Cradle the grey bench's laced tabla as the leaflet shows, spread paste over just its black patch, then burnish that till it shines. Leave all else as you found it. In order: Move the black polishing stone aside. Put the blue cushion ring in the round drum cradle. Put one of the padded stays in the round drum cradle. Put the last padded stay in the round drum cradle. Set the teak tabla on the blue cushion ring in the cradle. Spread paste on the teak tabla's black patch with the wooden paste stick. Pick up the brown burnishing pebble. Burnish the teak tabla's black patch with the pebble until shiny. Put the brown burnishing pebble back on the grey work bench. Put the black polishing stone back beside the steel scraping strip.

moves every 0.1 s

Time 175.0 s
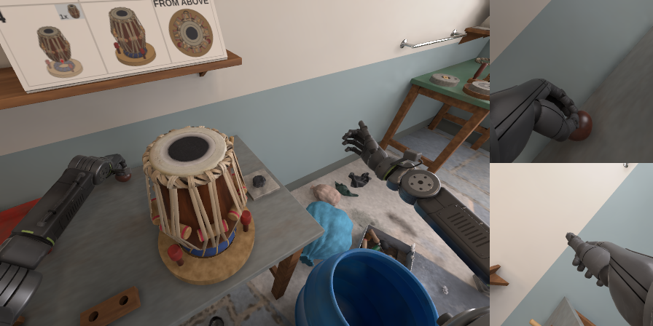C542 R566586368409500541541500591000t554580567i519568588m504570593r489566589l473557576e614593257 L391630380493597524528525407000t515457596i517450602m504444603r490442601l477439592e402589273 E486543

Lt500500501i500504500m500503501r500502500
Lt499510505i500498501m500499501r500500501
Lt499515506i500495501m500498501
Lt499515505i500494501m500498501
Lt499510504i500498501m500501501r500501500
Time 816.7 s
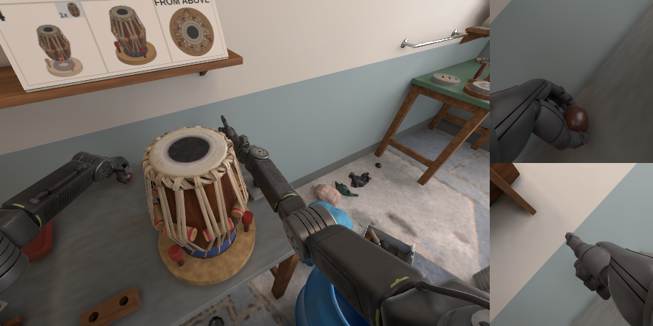C542 R469606406401497515516496599000t555579567i519536548m505534546r490531540l475539552e534600307 L391635380496599513525514404042t513488605i519435605m504433605r489438602l477438591e402576278 E486543

R501505499498501499500
R501505499
R501505499
R501504498499500499500
R501502498
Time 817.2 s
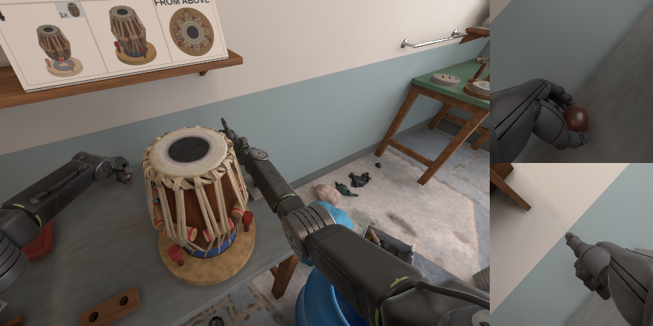C542 R469608406401498516516497599000t555579567i519536548m505534546r490531540l475539552e534599307 L391635380496599513525514404042t513488605i519435605m504433605r489438602l477438591e402576279 E486543

hold
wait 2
R504502497499500500500
R508505495t500501500
R510508493498500499500i500500503m500502506r500500507l500500502
R510508492498500499500t499501500i500503508m500504510r500503512l500499501
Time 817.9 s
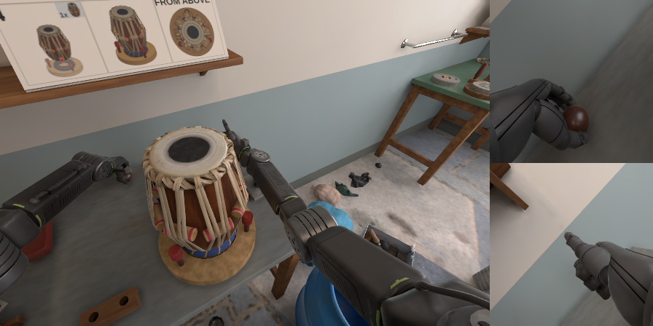C542 R470610405401499516516498599000t558578567i519536549m505534547r490532541l475539553e536601306 L391635380496599513525514404042t513488605i519435605m504433605r489438602l477438591e402576278 E486543

R508506494i500511523m500513527r500510526l500502507
Rt497501500i500514524m500519530r500516528l500504510
Rt497502500i500515520r499517525l499506511
Rt497501500i500508508m501508509r500509512l499505508
Rt499501500i500503503m499502502r500504505
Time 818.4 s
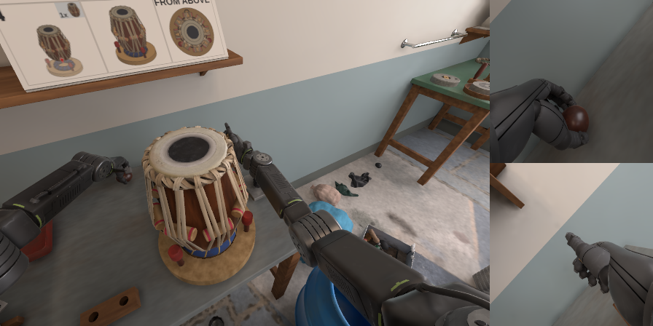C542 R472612404401500516516500599000t554580567i519551576m505552580r490548576l475544566e538603305 L391635380496599513525514404042t513488605i519435605m504433605r489438602l477438591e402576279 E486543

R502498499i500503504m500504504r500504505l500503504
R505497500i500510507m500511508r499510509l499507506
R510496501i500504504m500505505r500504504l500503503
R512494501i501511507m500514509r499511506l499509506
R514492502i501509504m500511506r499510505e514497505 Lt503467490i498518496r502506498
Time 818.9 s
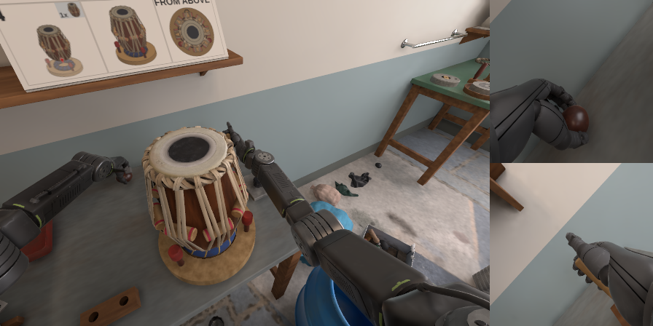C542 R474611405401500516516500599000t554581567i519558583m504560588r490555583l475550572e540603305 L391635380496599513525514404042t513488605i519435605m504433605r489438602l477438591e402576279 E486543

R519485504i501509504m500510505l499507503e519495507
R524477506i500505502r500505503l499504502
R531468506r500502501 Li498518496m500511498r501504499
R535464503500499500500
R534470489501495496500
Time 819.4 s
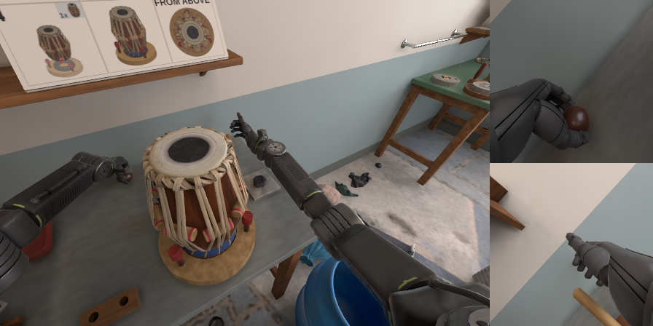C542 R485602407401500516516500599000t554581567i519567588m504570593r489565589l473558577e552601308 L391635380496599513525514404042t515488605i517435605m503433605r490439601l477438591e402576279 E486543

R529481472501491491500
R525492454501488486500 Lt500467490
R522499443502486484500
R521502437502485483500e566482482
R520503435502484483500e559479480
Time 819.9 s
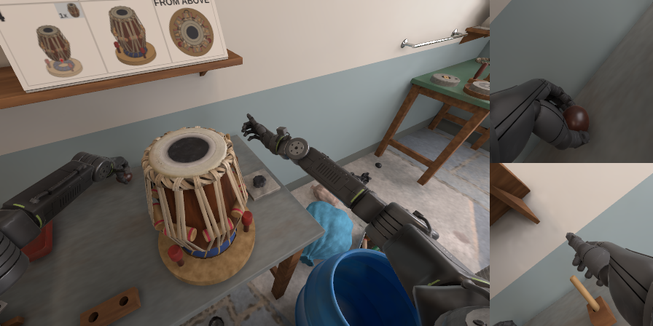C542 R496598390402518501501496600000t554581567i519568588m504570593r489566589l473558577e581595304 L391635380496599513525514404042t514488605i516435605m503433606r490439601l477438591e402576279 E486543

R520502435501484483500e553476480
R520501435501484483500e546477478 Lt499467490i500518496
R520501436501484483500e541476478
R519501436502484483500e537475478
R518502438502484484500e533474478
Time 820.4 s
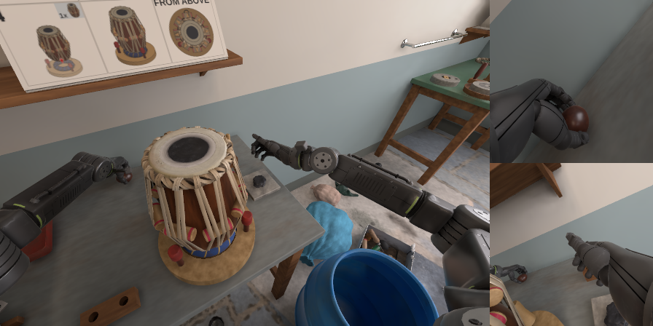C542 R504600365410540484481497598000t554581567i519568588m504570593r489566589l473558577e602584294 L391635380496599513525514404042t513488605i517435605m503433606r490438602l477438591e402576279 E486543

R517502442502485485500
R514501453501487488500
R510501466501490491500
R505500480
hold
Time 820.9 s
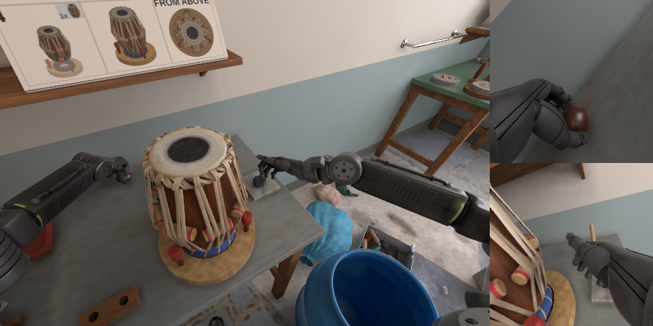C542 R511602344423556470463500593000t554581567i519568588m504570593r489566589l473558577e612575287 L391635380496599513525514404042t513488605i517435605m503433606r490438602l477438591e402576279 E486543

hold
hold
hold
hold
Lt499467490m502512497r500504500
hold
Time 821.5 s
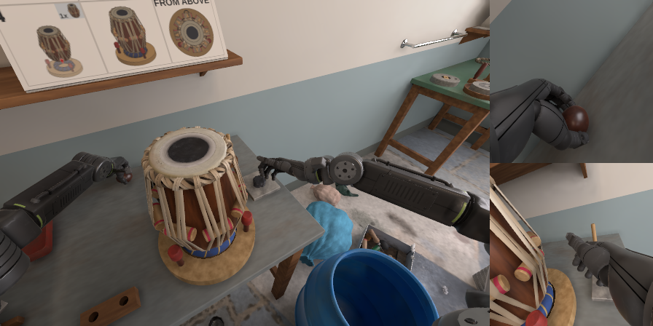C542 R511602343424557469462500593000t554581567i519568588m504570593r489566589l473558577e612575287 L391635380496599513525514404042t513488605i517435605m503433606r490438602l477438591e402576279 E486543

R499500500
hold
hold
hold
Rt500499500i500500501
Rt506492505i500502506m500501502 Lt502467490m500512497
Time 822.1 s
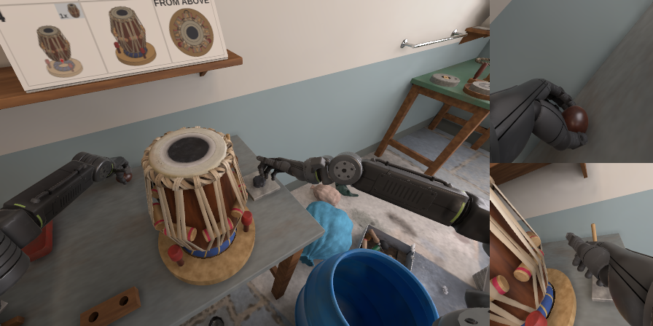C542 R511602343424557469462500593000t554581567i519568588m504570593r489566589l473558577e612575287 L391635380496599513525514404042t511488604i517435605m504432606r490437602l477438591e402576279 E486543

Rt510469520i499509514m500505505r500503504l500501502
Rt497443533i499517515m500509508r500511510l502509509
Rt465424533i499519509m499515510r501519512l503520511
Rt455436520i499509504m499514508r501517509l503524507
Rm499510504r501514504l502519501 Lt503467490i500517496
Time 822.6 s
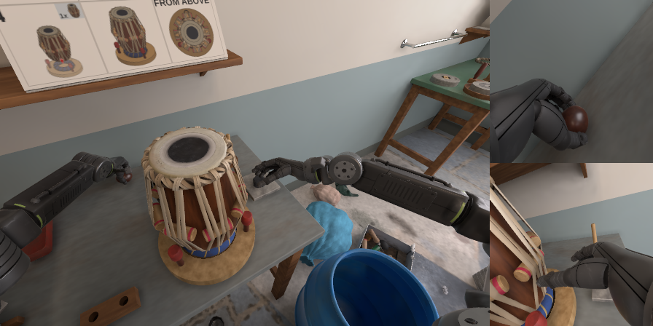C542 R511602343424557469462500593054t545519604i518587604m504583603r489580600l475572587e612575287 L391635380496599513525514404042t511488604i517435605m503432606r490437602l477438591e402576279 E486543

Rt482480497i499501500
Rt490492498
Lt502474494i499513498m501509498r500504499
Rl500501500 Lt500491499i499504499m500503499r500501500
Lt500501500i500499500m500499500r500499500l500499500
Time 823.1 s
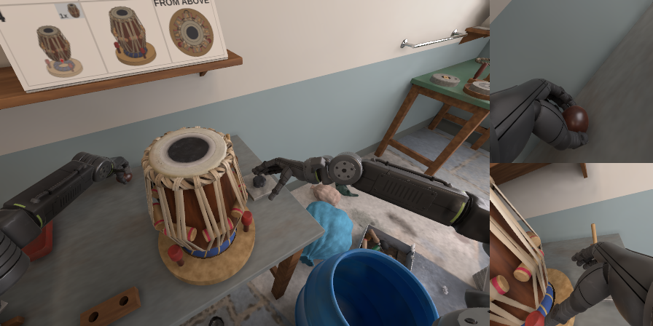C542 R511602343424557469462500593081t514490603i517589604m503590605r490590602l476586587e612575287 L391635380496599513525514404042t512488604i518435605m504432606r489437602l477438591e402576279 E486543

Rt499500500l500502499 Li500499500m500499500r500498500l500498500
Lt500501500i500498500m500498500r500498500l500497500
Lt500502500i500498500m500498500r500497500l500497500
Lt500506499i500494500m500495500r500493500l500493500
Lt500508499i500494500m500494500r500491500l501492501
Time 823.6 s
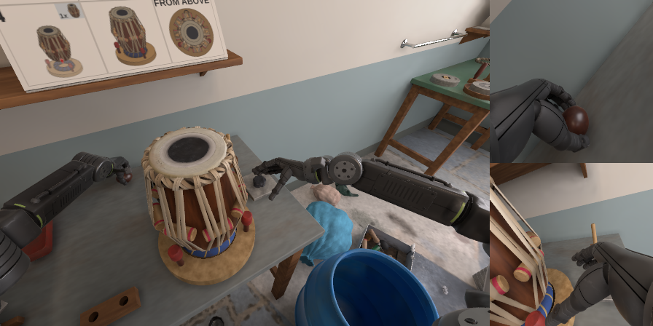C542 R511602343424557469462500593081t513489603i517589604m503590605r490590602l476588586e612575287 L391635380496599513525514404050t512492604i518431605m503429606r489433602l477434592e402576279 E486543

Lt501504500i500496500m500497500r500493500
Lt501500501m500500499
Ll499497499
Lt500498500m500501500
Ll499498499
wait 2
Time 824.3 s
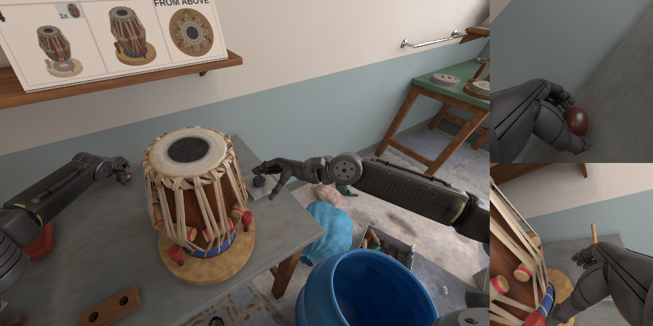C542 R511602343424557469462500593081t513490603i517589604m503590605r490591602l476588586e612575287 L391635380496599513525514404055t512495604i518427605m503427605r489426602l477428593e402576279 E486543

hold
hold
hold
L500498498
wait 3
L499499498
L497500498500500499500
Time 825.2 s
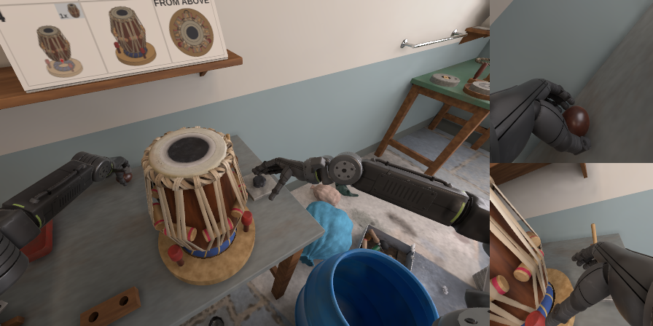C542 R511602343424557469462500593081t513490603i517589604m503590605r490591602l476588586e612575287 L391635380496599513525514404055t512495604i518427605m503427605r489426602l477428593e401576279 E486543

hold
hold
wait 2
Lt500494500i500505500m500505500r500505500l499501499
Ll499501499
Li500505500m500505500r500505500l499501499
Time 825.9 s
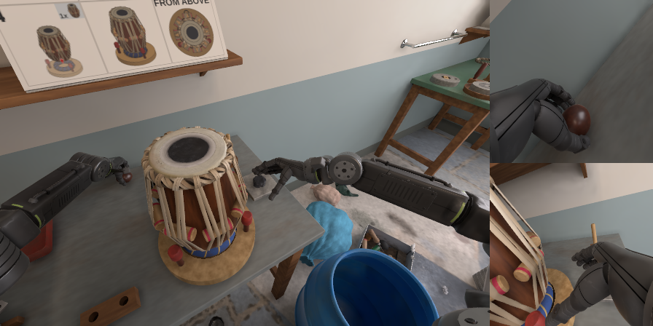C542 R511602343424557469462500593081t513490603i517589604m503590605r490591602l476588586e612575287 L390635380496599513525514404049t512491604i518430605m503430606r489430602l477431593e401576279 E486543

Lt500499500i500505500m500505500r500505500l500499499
Li500505500m500505500r500505500l500498498
Lt500495500i500502500m500501500r500505500l499499498
Lt501481498i499507499m500503499l499504498
Lt502468493i499513498m500506498
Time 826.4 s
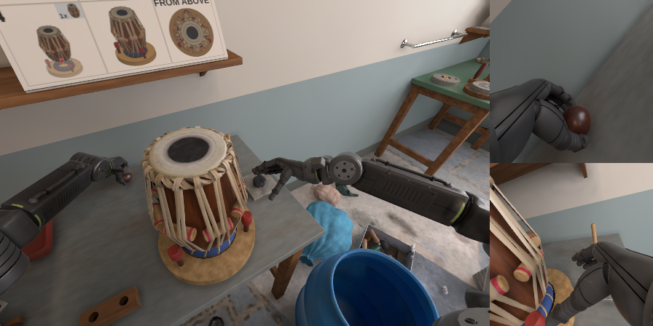C542 R511602343424557469462500593081t513490603i517589604m503590605r490591602l476588586e612575287 L390635380496599513525514404045t512490605i518433605m503432606r489436602l477432592e401576279 E486543

Lt503466491i499516497m500509498
Lt503467490i499519496m500512497r500502500l500502500
Li499520496m501513497r500503500l500503500
Lr501505499
Li500521496r501505499
hold
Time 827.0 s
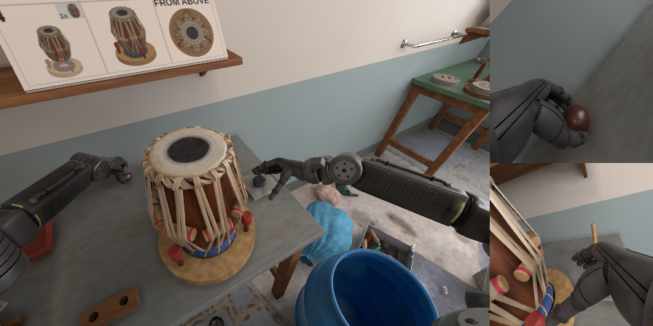C542 R511602343424557469462500593081t513490603i517589604m503590605r490590602l476588586e612575287 L390635380496599513525514404042t513487605i518433605m503432605r490438602l477438591e401576279 E486543

R496501497 L500498498
R490504495500500499500 L500497498
R483508492 L500495499
R479510490 L501494499
R477511489 L501493499
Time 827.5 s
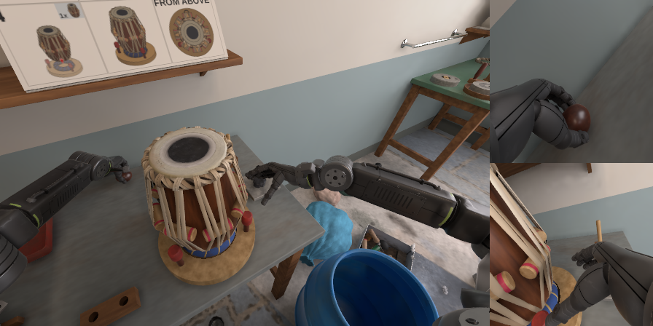C542 R506605341424557469462500593081t513490603i517589604m503590605r490590602l476588585e610578289 L390634380496599513525514404042t513487605i518433606m503432605r490438602l477438591e401576278 E486543

R479510490 L500494498
R482508491 L500494498
R487505493 L500494498
R491503495 L501494498
R493502496
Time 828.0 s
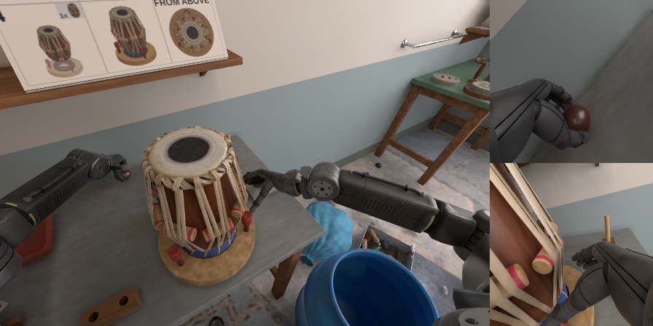C542 R499608338424557469462500593081t513490603i517589604m503590605r490590602l476588585e606582291 L390632380496599513525514404042t513487605i518433606m503432605r490438602l477438591e400575278 E486543

R493501496
R492501496 Lt501468490i499520496r500504499
R492501496
R492501495
R493501495
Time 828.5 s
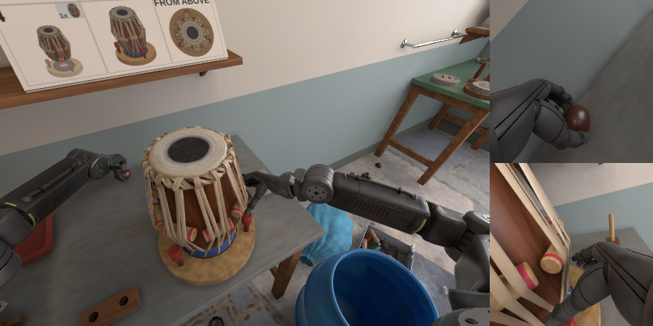C542 R496609336424557469462500592081t513490603i517589604m503590605r490590602l476588585e604585292 L390632380496599513525514404042t513487605i519433606m503432605r489439602l477438591e400575278 E486543

R493501496
R495501497
hold
R499500498
hold
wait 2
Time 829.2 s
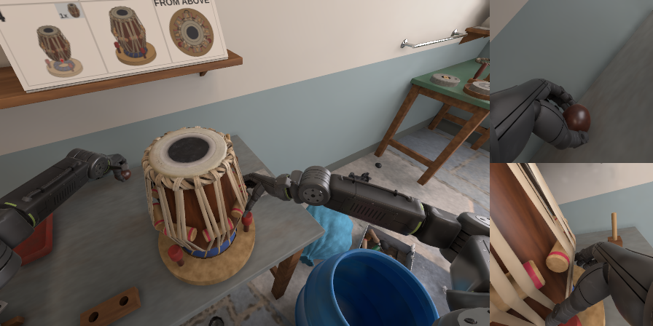C542 R494609336424557469462500593081t513490603i517589604m503590605r490590602l476588585e603586292 L390632380496599513525514404042t513487605i519433606m503432605r489439602l477438591e400575278 E486543

L500489499
L500479498
L502468496
L505463491
L509462484500504500500
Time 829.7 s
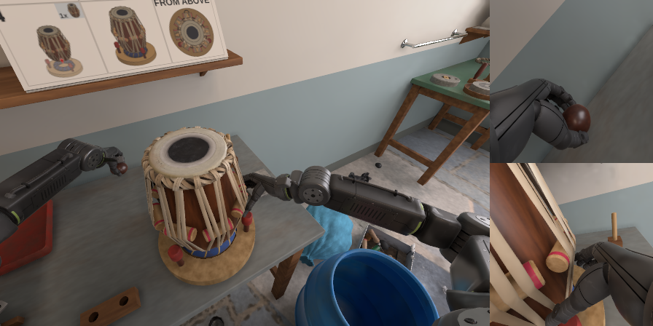C542 R494609336424557469462500592081t513490603i517589604m503590605r490590602l476588585e603586292 L391622378496599513525514404042t513487605i519433606m503432605r489439602l477438591e396571276 E486543

L514461477500508500500
L518460470500511500500
L521459466500512500500e473482472
L523458463500512499500e475482471
L523458463499512499500e479482473
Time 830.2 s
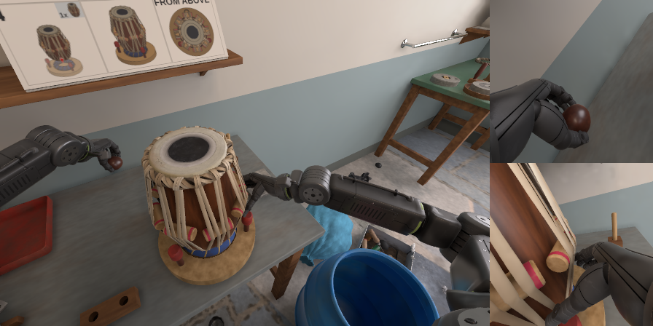C542 R494609336424557469462500592081t513490603i517589604m503590605r490590602l476588585e603586292 L399605366498599515510515402042t513487605i519433606m504432605r489439602l477438591e385564264 E486543

L523458463499512499500e482483474
L523458463499512500500e485483477
L523458463499512500500
L524458463499512499500
L524458463499512499500
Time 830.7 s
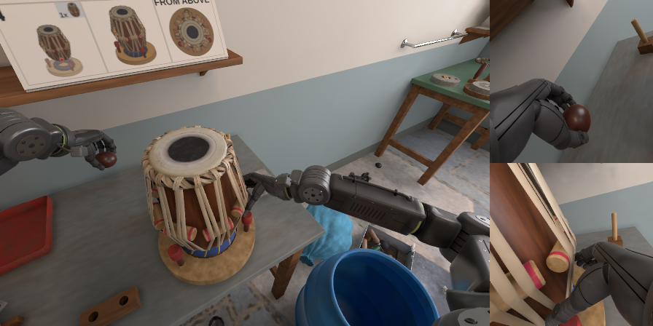C542 R494609336424557469462500592081t513490603i517589604m503590605r490590602l476588585e603586292 L409587350501599515493515401042t513487605i519433606m504432605r489439602l477438591e378557253 E486543

L524457463499512499500
L524457463499513500500
L524458463499513500500
L525458464500513500500
L526459464500514499500
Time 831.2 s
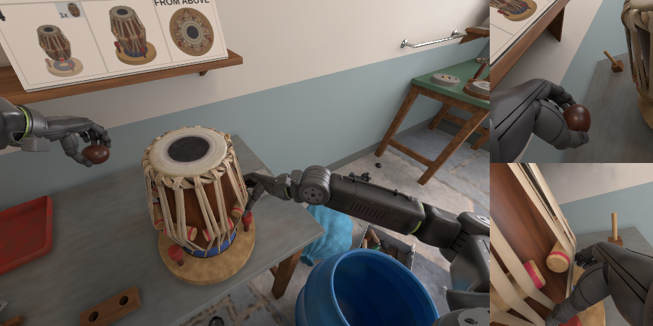C542 R494609336424557469462500592081t513490603i517589604m503590605r490590602l476588585e603586293 L418571337503599514477515404042t513487605i519433606m504432605r489439602l477438591e375552246 E486543

L528459465499515499500e499484494
L530459466499516500500
L533460468499516500500
L536462470500516500500
L540464473500514500500e506481511
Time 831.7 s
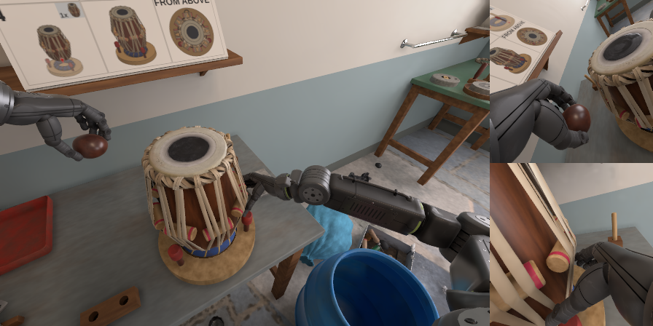C542 R494609336424557469462500592081t513490603i517589604m503590605r490590602l476588585e603586293 L433553322506599513455514412042t513487605i519433606m504432605r489439602l477438591e374545245 E486543

L545467476500513499500e508477514
L549473481499511499500e512471518
L554479487499511499500e515471523
L557487495499511500500e520475531
L558493502500512500500e524481537
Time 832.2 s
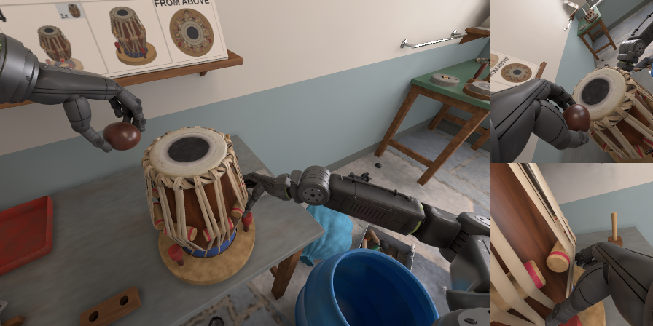C542 R494609336424557469462500593081t513490603i517589604m503590605r490590602l476588585e603586293 L455544316508599511441514421042t513487605i519433606m504432605r489439602l477438591e380534253 E486543

L558497506500512500500
L555500507500511499500
L544506505500509499500
L532513503501506499500
L517518501
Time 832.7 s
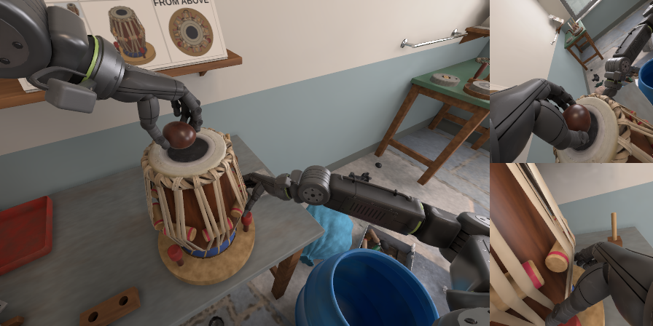C542 R494609336424557469462500593081t513490603i517589604m503590605r490590602l476588585e602586292 L474546319509599510431514429042t513487605i519433606m504432605r489439602l477438591e389531267 E486543

L507519500501502499500
L501516499
L500512499
L500507498500500500500
hold
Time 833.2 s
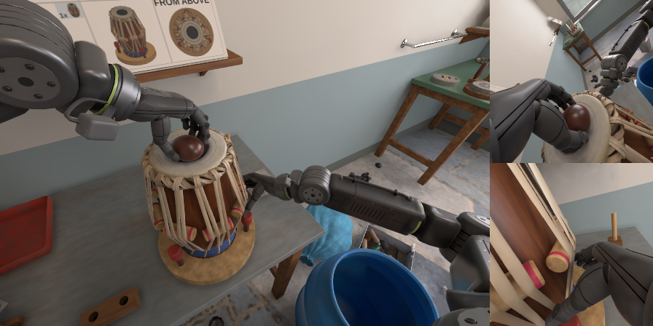C542 R494609336424557469462500593081t513490603i517589604m503590605r490590602l476588585e603586292 L476552319510599510430514430042t513487605i519433606m504432605r489439602l477438591e389534268 E486543

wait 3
L500500499
L500501499
L500502499
L497502497
L485502484
L476502474
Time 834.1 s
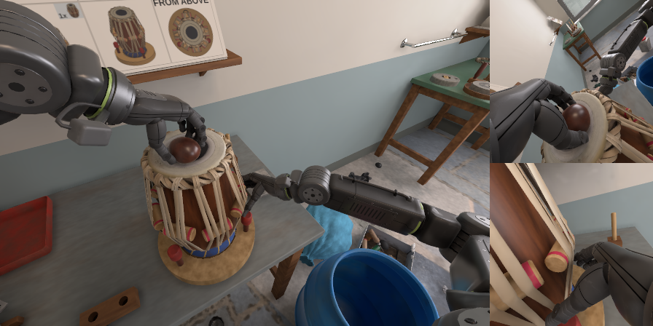C542 R494609336424557469462500593081t513490603i517589604m503590605r490590602l476588585e602586292 L473553317510599510430514430042t513487605i519433606m504432605r489439602l477438591e388535267 E486543

L489502488
L512502511
L529502528i498520495r501503500
Ri501499500 L529502528
L506502504
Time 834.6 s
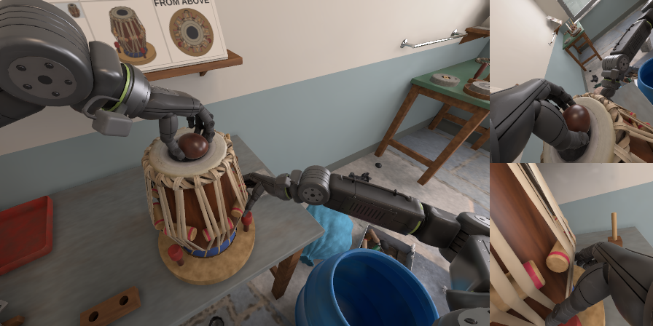C542 R494609336424557469462500593081t513490603i517589604m503590605r490590602l476588585e602586293 L477553321510599510430514430042t512488604i518434605m503433605r490439602l477438591e391535271 E486543

L482502481
L474502473t502466489i499518496
hold
L504502504
L523502522
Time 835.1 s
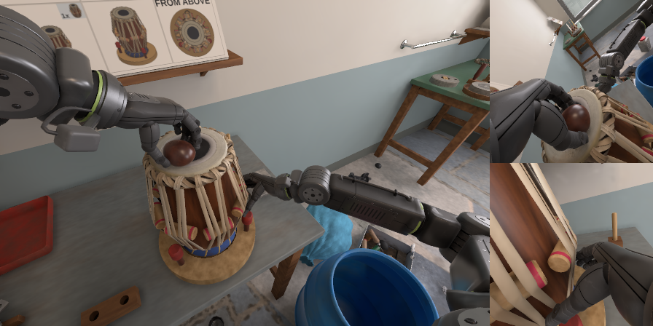C542 R494609336424557469462500593081t513490603i518589604m503590605r490590602l476588585e603586293 L474553318510599510430515430042t512488604i518434605m503432605r490439602l477438591e387536266 E486543

hold
L508502506
L484502483
L471502471
L481502481
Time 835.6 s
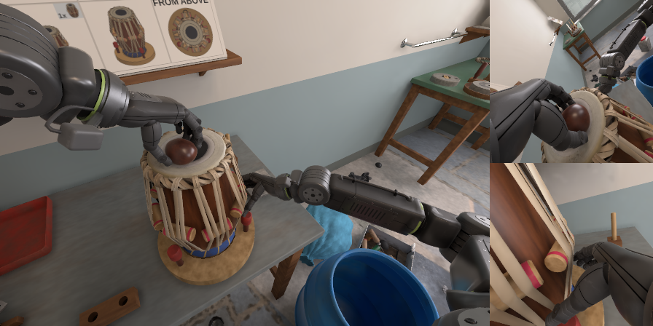C542 R494609336424557469462500593081t513490603i518589604m503590605r490590602l476588585e602586292 L472553316510599511430515430042t512487604i518433605m503432605r490438602l477438591e387536266 E486543

L502502502
L525502524
L533502532
L514503513
L487503486
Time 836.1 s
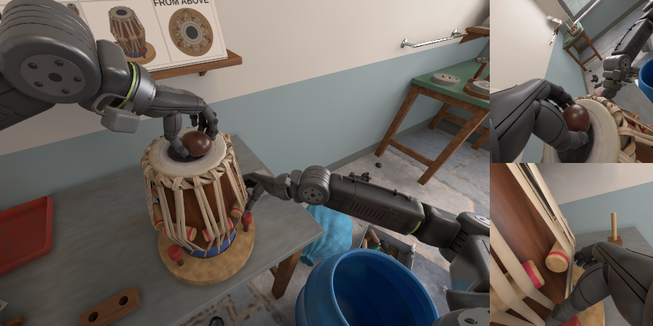C542 R494609336424557469462500593081t513490603i518589604m503590605r490590602l476588585e602586292 L478553323510599510430514430042t512487604i518433605m503432605r490438602l477438591e392536273 E486543

L470502470
L471502470
L493502493
L517502517
L526502525
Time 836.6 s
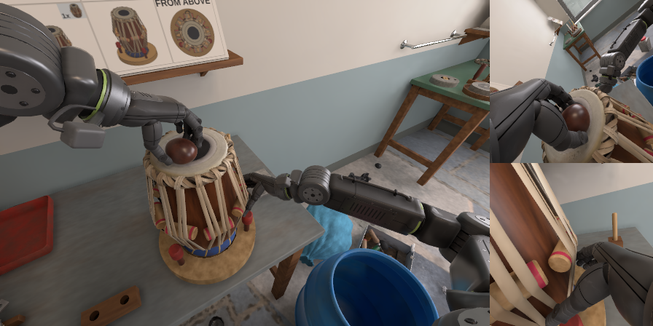C542 R494609336424557469462500593081t513490603i518589604m503590605r490590602l476588585e603586293 L474553319510599510430515430042t512487604i518433605m503432605r490438602l477438591e388538268 E486543

hold
L495502494
L476502476500500500500
hold
L492502491
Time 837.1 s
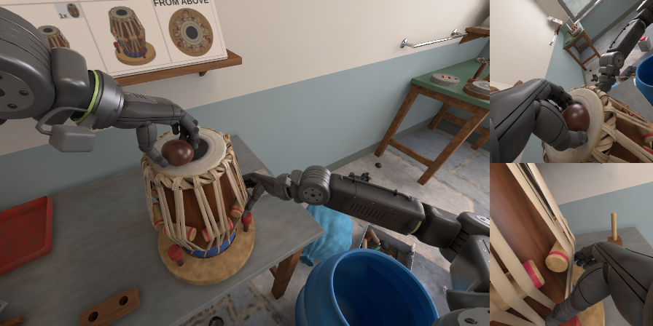C542 R494609336424557469462500593081t513490603i518589604m503590605r490590602l476588585e603586293 L471553316510599511430515430042t512487604i518433605m503432605r490438603l477438591e386538266 E486543

L515502514
L529502527
L519502517
L497502496
L474502473
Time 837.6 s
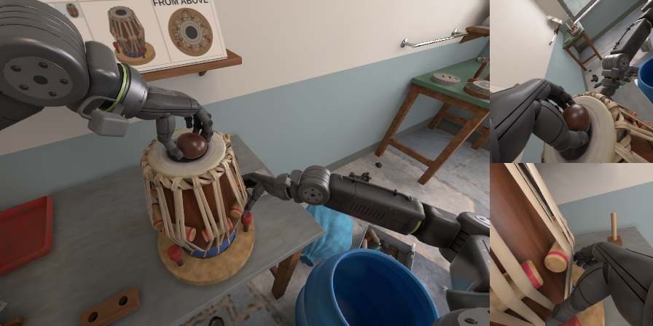C542 R494609336424557469462500593081t513490603i518589604m503590605r490590602l476588585e602586292 L475553320510599510430514430042t512487604i518433605m503432605r490438603l477438591e390538271 E486543

L466502465t503468491i499520496r500504499
L485502485
L512502512
L530502529
L529503528
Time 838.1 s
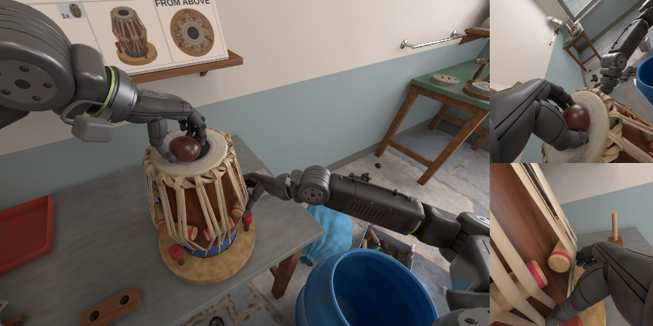C542 R494609336424557469462500593081t513490603i518589604m503590605r490590602l476588585e603586293 L475553321510599510430514430042t513488604i518434605m503433605r489439602l477438591e389539270 E486543

L506503504
L481502480t502466490m501511498
L474502473
L481502481
L504502504
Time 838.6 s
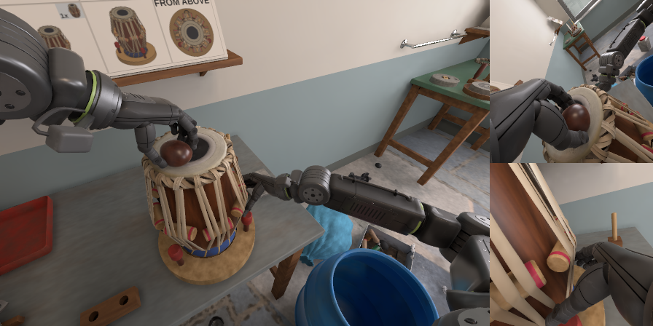C542 R494609336424557469462500593081t513490603i518589604m503590605r490590602l476588585e603586293 L471553316510599511430515430042t513487604i518433605m504432605r489439602l477438591e386540267 E486543

L523502522
L522503520
L508503506
L484502484
L471502471
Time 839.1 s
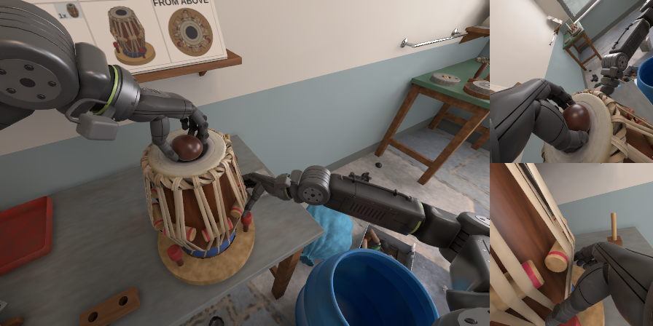C542 R494609336424557469462500593081t513490603i518589604m503590605r490590602l476588585e602586292 L473553318510599510430514430042t513487604i518433605m504432606r489439602l477438591e389539271 E486543

L481502481
L502502502
L525502524
L534502532
L515502513
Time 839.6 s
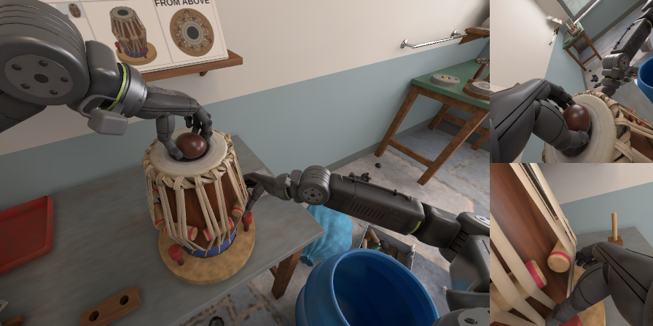C542 R494609336424557469462500593081t513490603i518589604m503590605r490590602l476588585e603586293 L476553322510599510430514430042t513487604i518433605m504432606r489439602l477438591e392540273 E486543

L488502486
L470502470
L470502470
L492502492
L515502514
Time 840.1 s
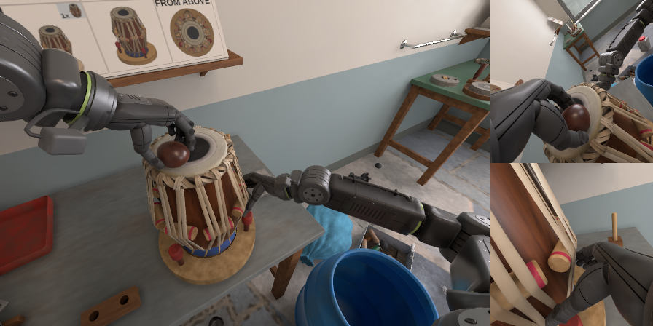C542 R494609336424557469462500593081t513490603i518589604m503590605r490590602l476588585e603586293 L471553316510599511430515430042t513487604i518433605m504432606r489439602l477438591e386541267 E486543

L521502520
hold
Lt501467490
hold
hold
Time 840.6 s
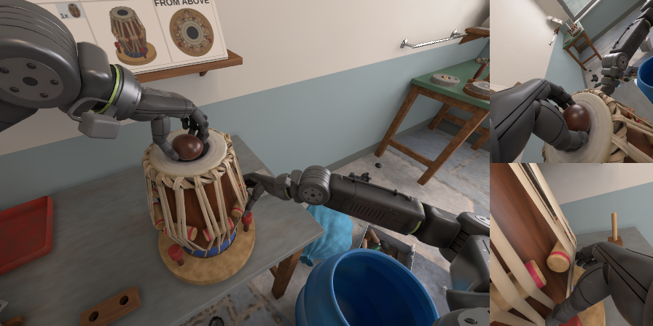C542 R494609336424557469462500593081t513490603i518589604m503590605r490590602l476588585e603586293 L475553320510599510430514430042t513487604i518433605m504432606r489439602l477438591e390541272 E486543

L498502497
L485502484
L475502474
L486503484
L507502506
